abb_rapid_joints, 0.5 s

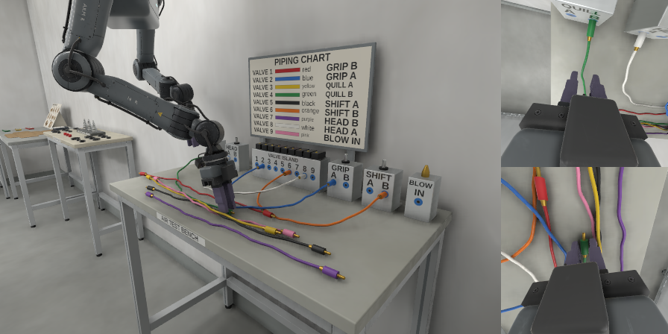R joints -26 0 5 94 13 -56 31, 269 -333 22, 17 -17 -97, -73 -69 0, 20. L joints -18 38 -57 118 21 -77 79, 174 160 117, 13 8 -99, 57 -82 1, 27. Torso joints 725. Base. Camera 215 -1103 344, 15 95 -26, 99 -16 -3
T_ROB_R: MoveAbsJ [-26.4,-0.3,5.1,93.8,13.1,-56.3,30.6], vmax, fine, tool0;
T_ROB_R: g_MoveTo 20.3;
T_ROB_L: MoveAbsJ [-18.1,38.2,-56.6,118.2,20.8,-76.7,78.9], vmax, fine, tool0;
T_ROB_L: g_MoveTo 26.5;
Set_torso [725.3];
Set_base [0.0,0.0,0.0];

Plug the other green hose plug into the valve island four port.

T_ROB_R: MoveAbsJ [-24.7,0.0,2.7,92.8,15.7,-57.0,30.2], vmax, fine, tool0;
T_ROB_L: MoveAbsJ [-18.0,38.2,-56.6,118.2,20.8,-76.7,79.0], vmax, fine, tool0;
Set_base [-0.1,-0.1,0.0];
